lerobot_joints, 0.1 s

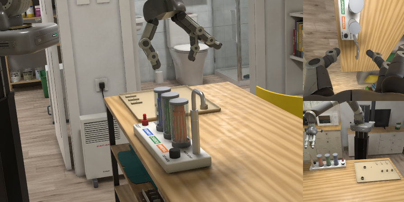R joints -4 48 -46 82 24 65 -96, 680 -281 302, 16 -7 -98, 87 48 11, 79, tips 0 -53 176, 30 125 157, 0 50 178, -30 119 162. Torso joints 892. Base. Camera 951 -1618 534, -24 94 -25, 97 23 -7
{"j1.pos": -4.3, "j2.pos": 48.4, "j3.pos": -45.9, "j4.pos": 82.2, "j5.pos": 23.7, "j6.pos": 65.3, "j7.pos": -96.0, "grip.pos": 52, "thumb_x.pos": 0.0, "thumb_y.pos": -52.5, "thumb_z.pos": 176.0, "index_x.pos": 30.3, "index_y.pos": 124.7, "index_z.pos": 157.0, "middle_x.pos": 0.0, "middle_y.pos": 50.0, "middle_z.pos": 178.1, "ring_x.pos": -30.3, "ring_y.pos": 119.1, "ring_z.pos": 161.9, "t1.pos": 891.9, "forward.pos": 0.0, "left.pos": 0.0, "turn_left.pos": 0.0}

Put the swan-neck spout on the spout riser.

{"j1.pos": -4.7, "j2.pos": 47.5, "j3.pos": -46.2, "j4.pos": 83.0, "j5.pos": 23.0, "j6.pos": 65.7, "j7.pos": -96.0, "grip.pos": 53, "thumb_x.pos": 0.0, "thumb_y.pos": -53.1, "thumb_z.pos": 176.0, "index_x.pos": 30.3, "index_y.pos": 124.7, "index_z.pos": 157.2, "middle_x.pos": 0.0, "middle_y.pos": 50.9, "middle_z.pos": 178.0, "ring_x.pos": -30.3, "ring_y.pos": 122.4, "ring_z.pos": 158.7, "t1.pos": 891.8, "forward.pos": -0.1, "left.pos": 0.0, "turn_left.pos": 0.0}
